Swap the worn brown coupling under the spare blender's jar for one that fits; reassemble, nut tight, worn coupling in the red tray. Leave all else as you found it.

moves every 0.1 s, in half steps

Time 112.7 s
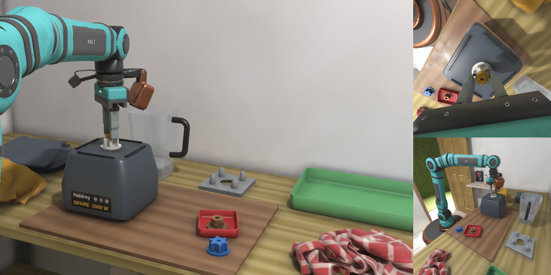C515 R442581541500600500441500580035

R499496497500346500500
R499496499500344500500
R499496498500346500500
R499498498500344500500
R500498498500346500500
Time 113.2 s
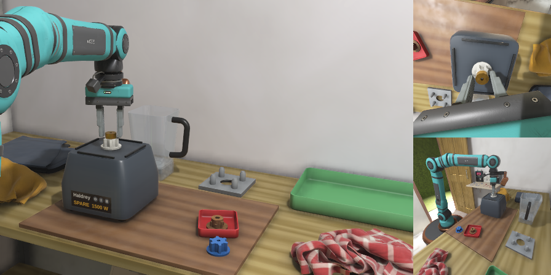C515 R442581541500600500400500492035

R500498498500344500500
R498498498500346500500
R499498497502344501500
R499498497502346501500
R499498499500346500500
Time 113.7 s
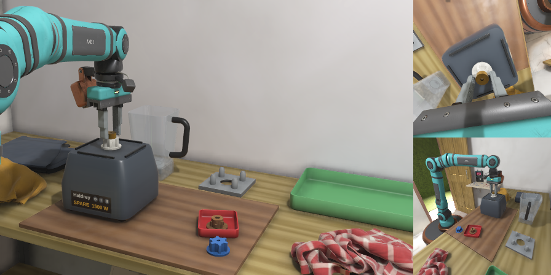C515 R442581541500600501455501411035

R499498498500346500500
R499498498500344500500
R500496498498344500500
R500496498500344500500
R500496498500348500500
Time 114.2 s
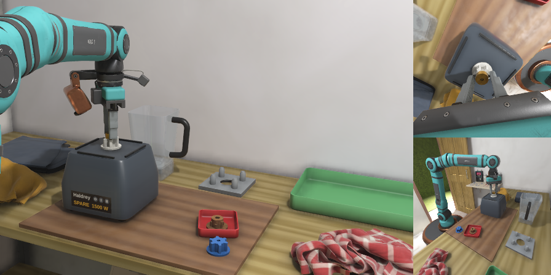C515 R442581541499600500552501415035

R499498497500368500500
R500498497500398500487
R499498499499454499500
R499498498499512498500
R499498498500572500500
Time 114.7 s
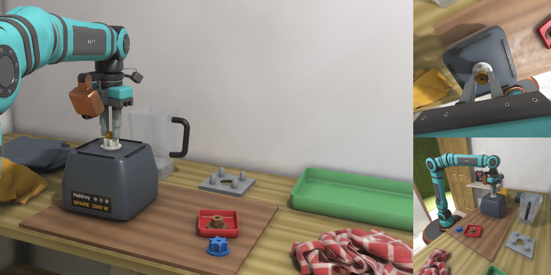C515 R442581541500600500584500446027

R499498498500614500500
R499498498500638500500
R499498499500650500500
R501498498500652500500
R501498498500654500500
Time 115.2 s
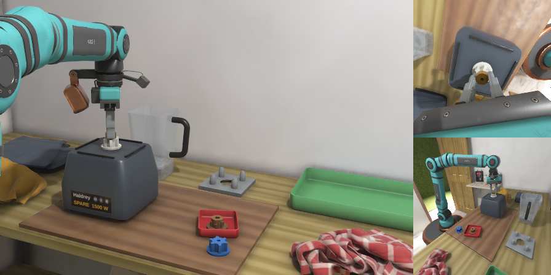C515 R442581541500600500510500400026

R500498498500654500500
R500498498500656500500
R500498498500656500500
R499498498500652500500
R499498498500468500500
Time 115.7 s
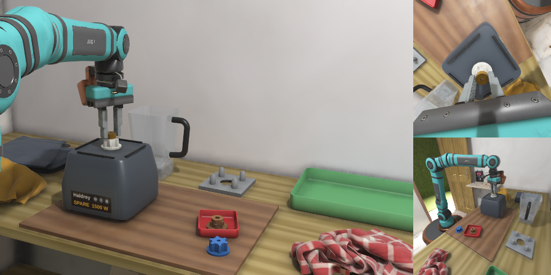C515 R442581541500600500421500438028

hold
hold
hold
hold
R501498497500494500490
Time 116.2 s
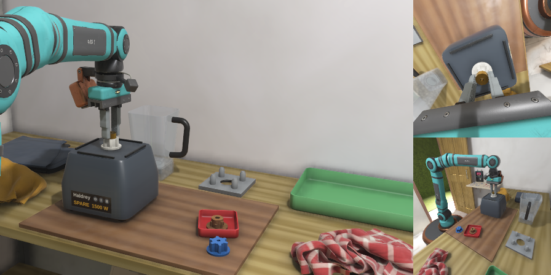C515 R442581541500600500453500412027

R499498498500512500500
R499498498500522500500
R499498498500528500500
R499498498500524500500
hold
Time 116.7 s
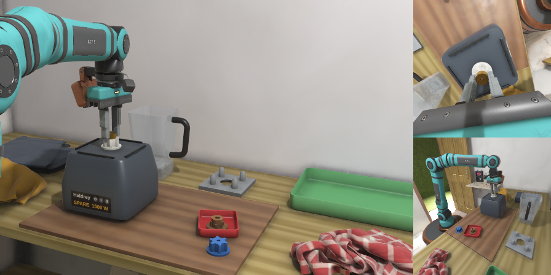C515 R442581541500600500444500417026

hold
hold
hold
R500498497500504500514
hold
hold
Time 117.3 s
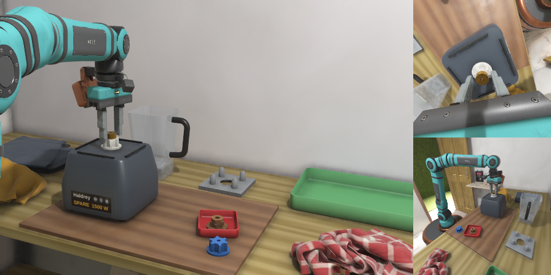C515 R442581541500600500442500418040

R499496498
R499494498
R499480498
R500462500502504499500
R506444505508512497500
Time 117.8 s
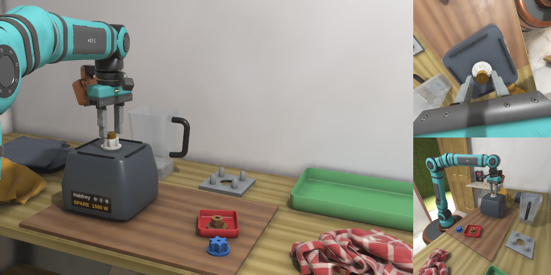C515 R442579541500600500441500419040

R518434514514520495500
R541440532520530493500
R561450548523536494500
R580470560526542494500
R593488566528544495500
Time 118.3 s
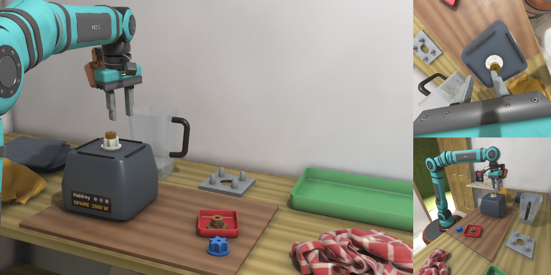C515 R450569548504599511428510432040

R597506564530544495500
R601518561532544496500
R600528556532544496500
R600536552533542500500
R598544550534542500500
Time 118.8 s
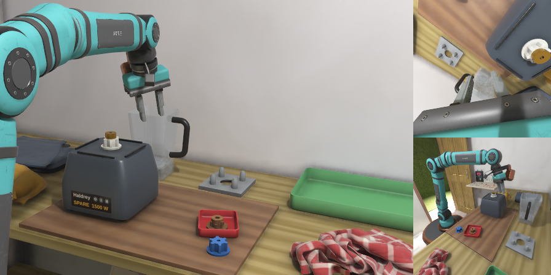C515 R466572559511596526413522456040

R598550546534542503540
R595556542535542503540
R595560537534540505540
R593566533535540507525
R592568531537538507500
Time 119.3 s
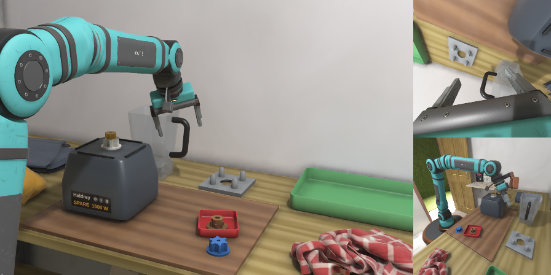C515 R487583568518588544404525489099

R592574527537538508500
R591576523538538510500
R588580521538536512500
R588580518539534513500
R581576515536532513500
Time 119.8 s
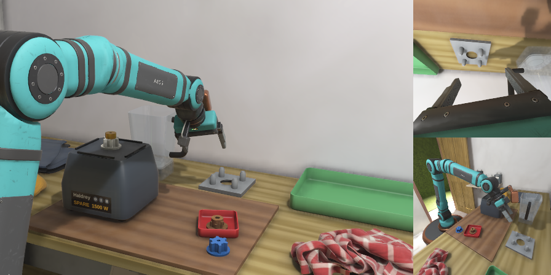C515 R502596573524578557403519516099

R573570511533528512500
R555554507525522509500
R538538504519514507500
R521518501
R510508499505504502500
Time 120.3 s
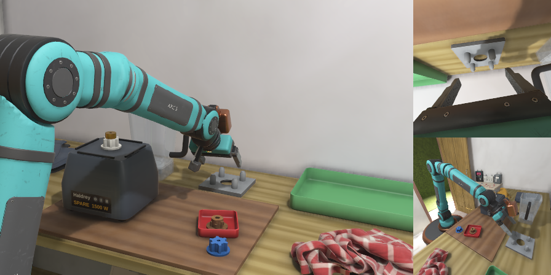C515 R515609575529568567406507534099

hold
hold
hold
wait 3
R496496499
hold
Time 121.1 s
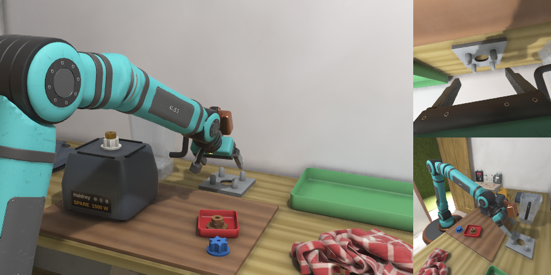C515 R515609575529568567406506535099

hold
hold
hold
R499512503
R500528506
R502552512501502502500
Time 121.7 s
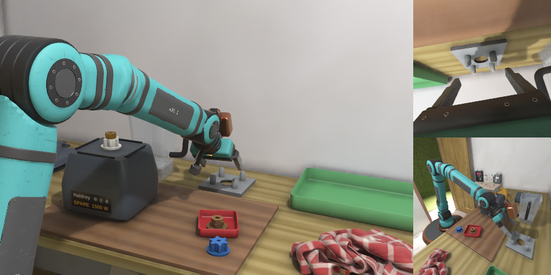C515 R515611576529568567406506534099

R504566518503504503500
R505566519
R506558521
R507544519501502502500
R507530519
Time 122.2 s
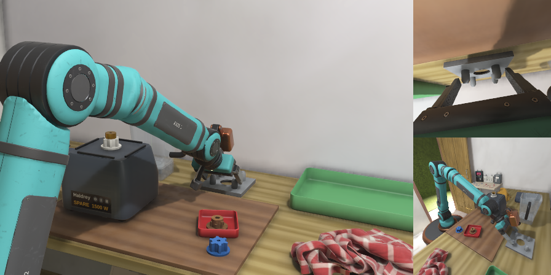C515 R517623580529568567407504536099

R505518513
hold
hold
hold
R499496496500500500460
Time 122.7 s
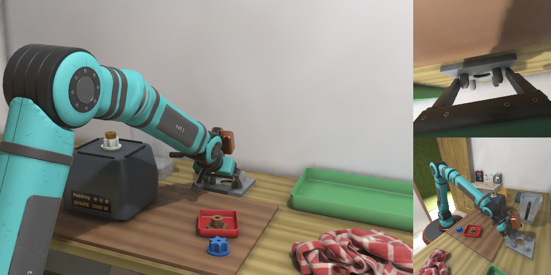C515 R517625582529568567407504537099

R499496498500500500460
R499496498500500500460
R499496498500500500490
R497496499500500500490
R497496499500500500490
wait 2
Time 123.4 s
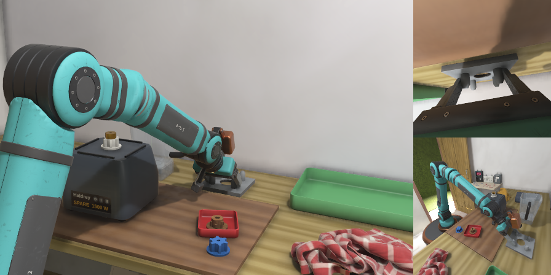C515 R517625582529568567407504537087

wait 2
R499478496
R498458494
R494430485
R488410475
R478388461
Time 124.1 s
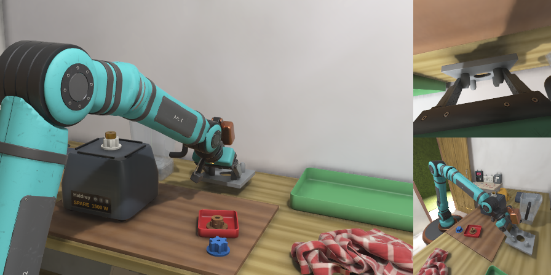C515 R516616580529568567407503537087

R468372450
R453364441502500499500
R441364437
R429370433
R417378432500498500500
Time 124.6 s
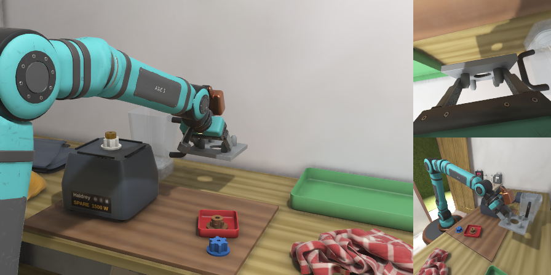C515 R507592569529568567407504537087

R406388430
R397398429
R385408431500498500500
R379418431
R371430432
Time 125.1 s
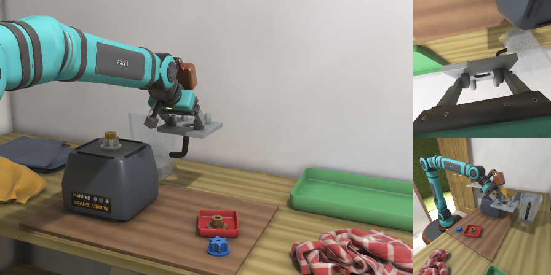C515 R487574556529568568407504536087

R367440431500498500500
R360450431501496502500
R359460432
R356472434501496502500
R355486436
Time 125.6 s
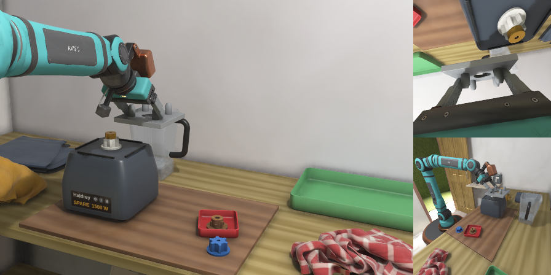C515 R461565543527568568406503534087

R362500442501496502500
R375516449
R404530462
R436542474
R466548487500498500500
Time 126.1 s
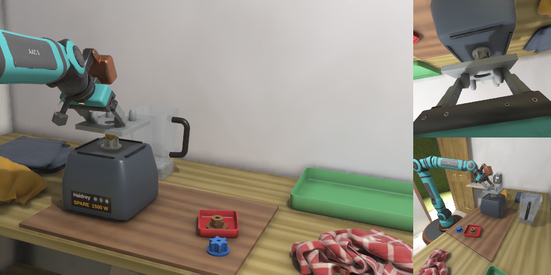C515 R440570535526568569406503533087

R485542493
R494530496
hold
hold
hold
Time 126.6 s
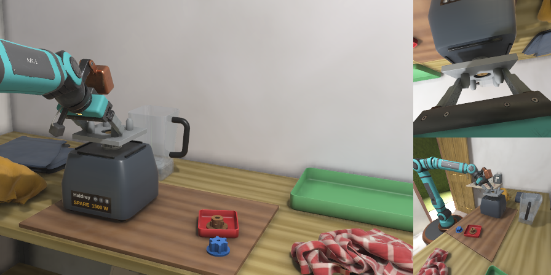C515 R439575535526568569405503532087

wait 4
R502498499
hold
hold
R501496497
hold
hold
R501498497500498500500
R499502498499494498500
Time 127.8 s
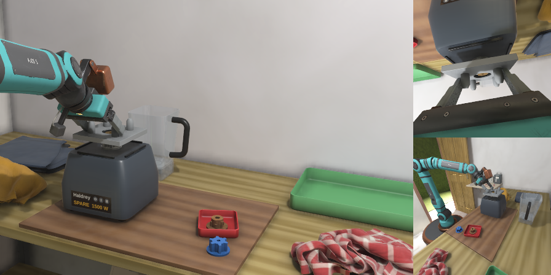C515 R440575535525568569405503532087

R499506498
R499510498501494497500
R501512497
R501512497
R499512498
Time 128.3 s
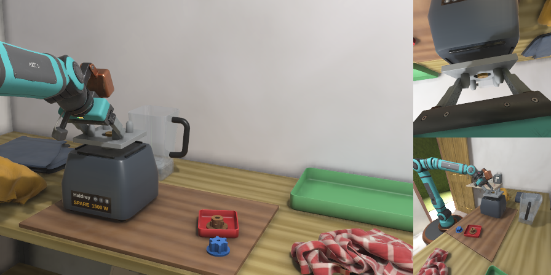C515 R440577535524568570404504529087

R499512498
R499514498
R499514498
R499514498
R499514498
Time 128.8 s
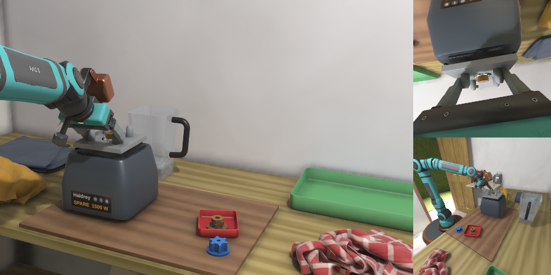C515 R440580535524568570404504529087

R499514498
R501512498
R501512498
R501510498
hold
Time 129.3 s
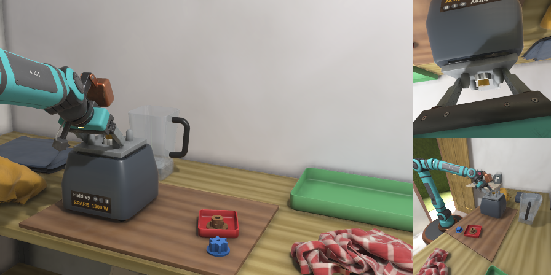C515 R440583535524567570404504529087

R499504498500500500500
hold
R499502498
hold
hold
R499498498500500500500
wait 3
R499498498500500500513
hold
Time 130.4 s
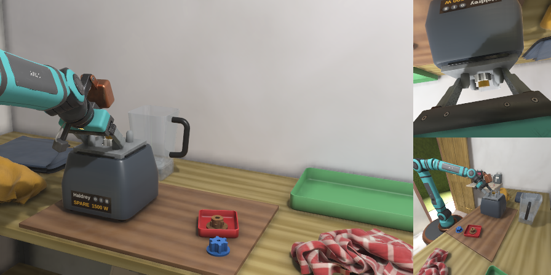C515 R439583535524567570404504529098

hold
hold
R499492496
R498478494498500499500
R497458490
R498438488498498499500
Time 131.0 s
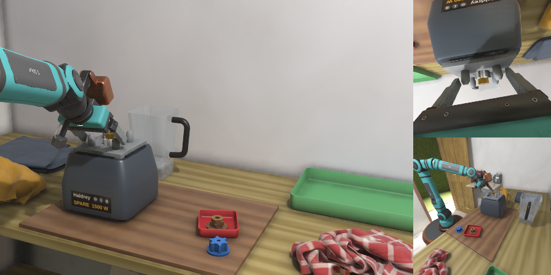C515 R439580534524568569404504529100

R502430493500496500500
R516434506501494502500
R536448529501490504500
R561468560501486504500
R581484586503482503500
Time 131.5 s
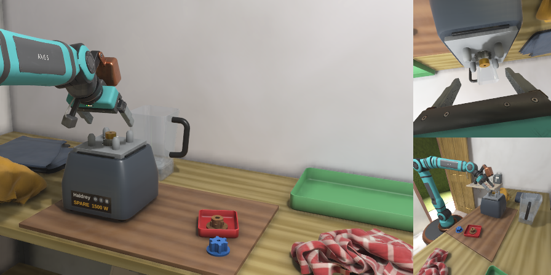C515 R444570539519568571403503523100

R596500602503480505500
R603512610503480505460
R606520612505480505460
R606528612505478505460
R605534612507478503472
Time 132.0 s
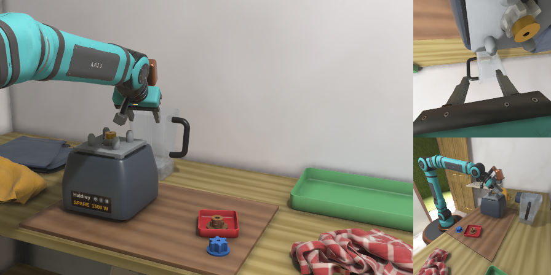C515 R464574560506568573400499510060

R603540611506478503500
R601544610508478503500
R598546607508480504500
R590544598508482504500
R578538584506484504500
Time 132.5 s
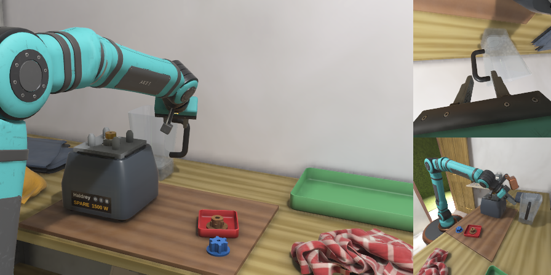C515 R483582581494565576400496496040

R558528564506488502500
R538518542
R519508521504496500500
hold
hold
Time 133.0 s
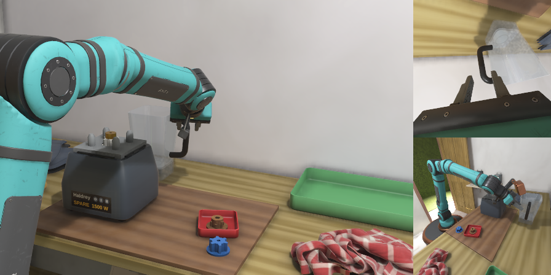C515 R489586588490563577400495492040

hold
hold
R497506510
R496516522
R495528538500498500500
R494536548
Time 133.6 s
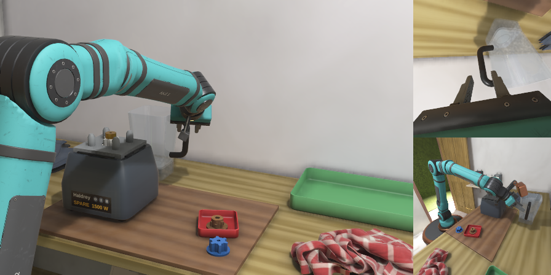C515 R489589591490563577401495491040

R494534548
R494530544
R492528537
R493524533500500500500
R493522529
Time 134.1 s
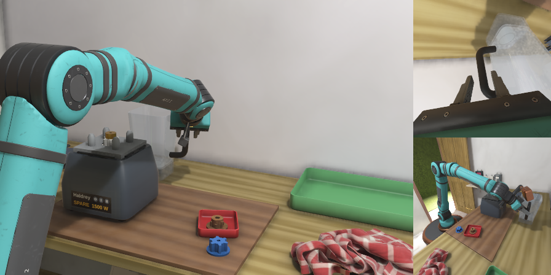C515 R488595600489563577401495491040

R496518526
R496510516
R497506508
hold
hold
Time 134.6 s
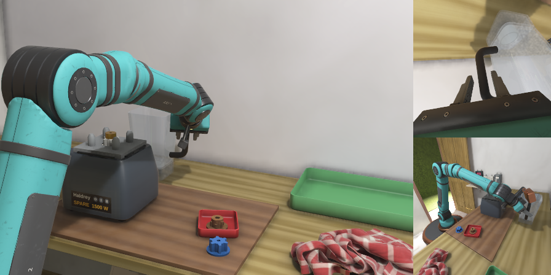C515 R488597603489563577401495491040

hold
R498496498500500500460
hold
hold
hold
hold
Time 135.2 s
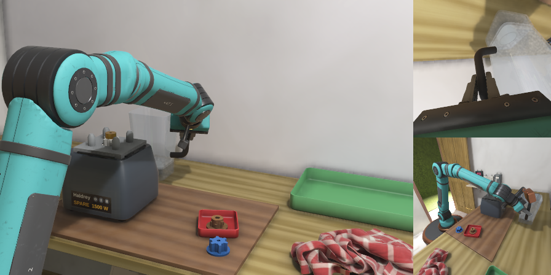C515 R488597603489563577401494491018

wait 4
R496496498
hold
hold
R498478498
R498460496
R495434485
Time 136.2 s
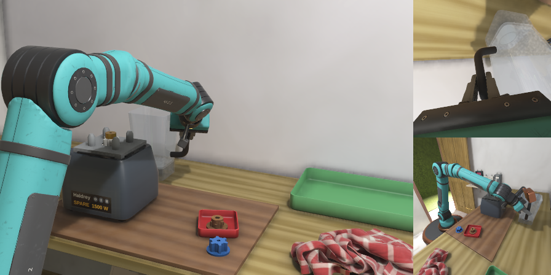C515 R488596603490564576401496491018

R491412471
R489386451504500504500
R486370436503500506500
R483362424
R478360415
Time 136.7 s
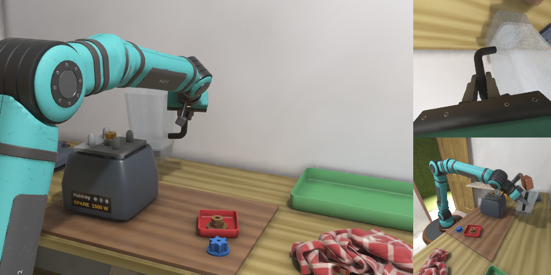C515 R486577594489563577401495490018

R475366409
R472368403
R470374394
R467382390
R464390382
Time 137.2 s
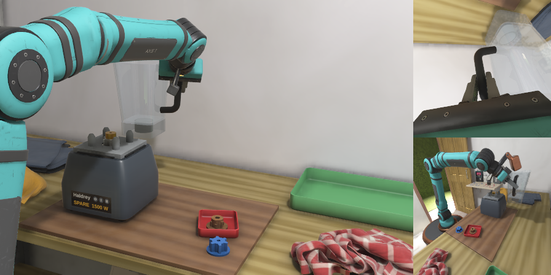C515 R481554576489563577401495490018

R458400377
R455412369
R451426362
R452446362
R451468366502502502500
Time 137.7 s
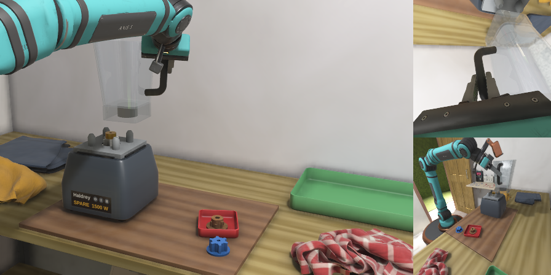C515 R473538552489563577401495490018

R457494387
R464516412
R477530444502500504500
R487536469
R493528485
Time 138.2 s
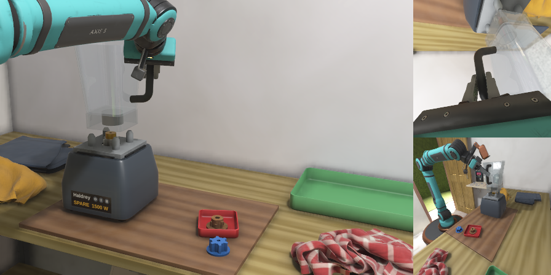C515 R467541536490563577401496491018

hold
hold
hold
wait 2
R498498498502500504500
R498504498501500506500
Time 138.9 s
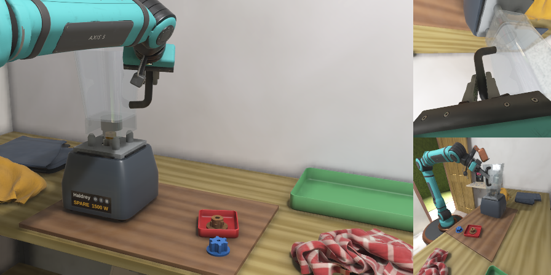C515 R467544535490563577401495491018

R498508498
R498510498
R498510498
R498510498
R496510498
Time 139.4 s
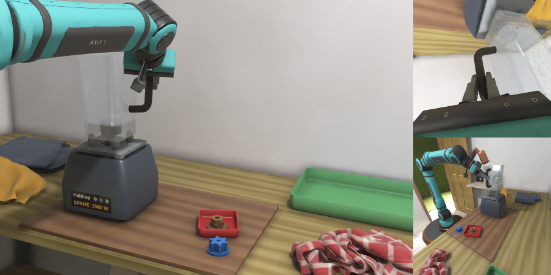C515 R467547536489563577401494491018

R498510496502500504500
R498512496
R498512496
R498512498
R496510498
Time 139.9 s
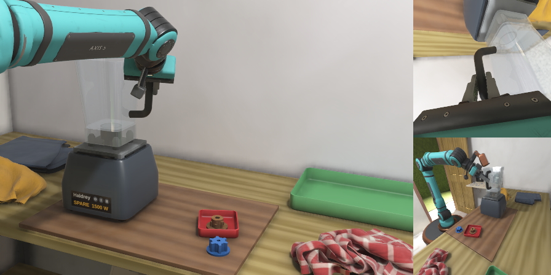C515 R467550536489563577401494491018

R496510498
R498510498
R498510496
R498508496
R498504496
